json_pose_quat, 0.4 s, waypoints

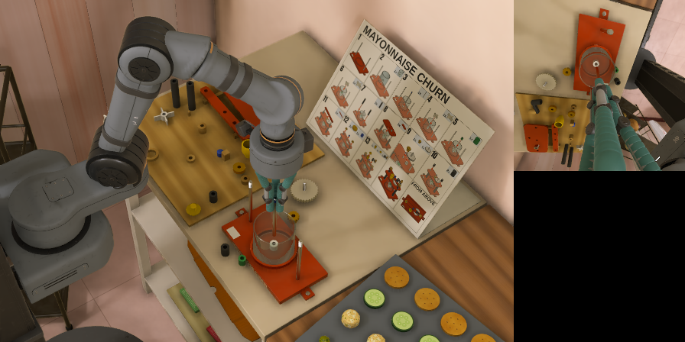R 455 -198 996, 0 0 -100, -59 -81 0, 6. Base. Camera -110 -977 2265, 35 53 -77, 83 -55 0
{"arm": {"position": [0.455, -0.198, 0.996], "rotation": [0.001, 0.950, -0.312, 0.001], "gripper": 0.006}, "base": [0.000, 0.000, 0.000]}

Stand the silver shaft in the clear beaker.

{"arm": {"position": [0.455, -0.198, 0.992], "rotation": [0.001, 0.950, -0.313, 0.001], "gripper": 0.000}}
